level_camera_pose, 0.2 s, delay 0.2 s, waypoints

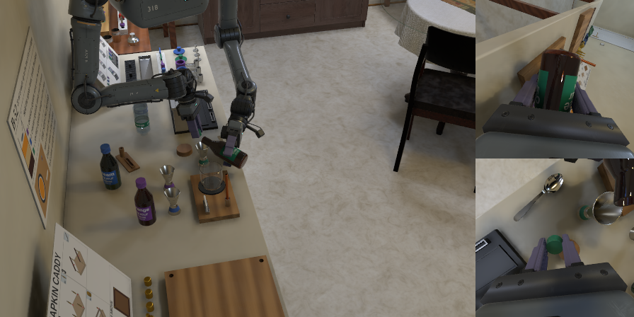R -179 1182 1636, 19 97 -18, -20 -14 -97, 31. L -63 1173 1470, -24 36 -90, 5 -92 -39, 62. Base. Camera 1251, -2 62 78, 100 3 0
R455796659519597482480486403031 L484793617476536410505408461062 B500500500

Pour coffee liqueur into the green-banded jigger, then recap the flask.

R455795659520596482481486403020 L484791617479534408498406466041
